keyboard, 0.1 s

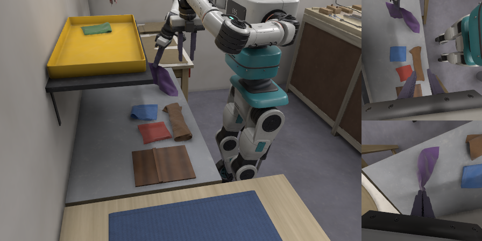R -127 610 1432, -36 93 6, -28 -4 -96, 2. L 28 441 1113, -1 100 7, 98 0 20, 36. Base. Camera 756, 1 56 83, 100 -1 0

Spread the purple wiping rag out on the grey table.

R> d2 f2 w6 k1 e2 x2
